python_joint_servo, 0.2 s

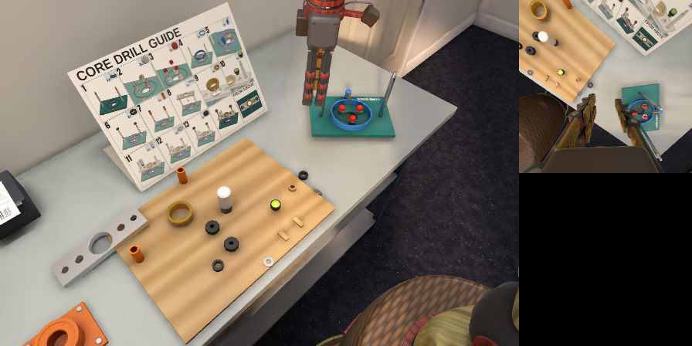R joints 22 9 13 98 0 59 -62, 534 -203 219, 0 -1 -100, 65 -76 0, 40. Torso joints 130. Camera 170 294 700, 46 -42 -78, -69 -72 -1
arm.servo_j([0.383, 0.163, 0.235, 1.704, -0.005, 1.034, -1.081])
arm.gripper.move(0.040)
torso.move(0.130)

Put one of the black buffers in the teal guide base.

arm.servo_j([0.290, 0.092, 0.258, 1.787, 0.005, 1.003, -1.023])
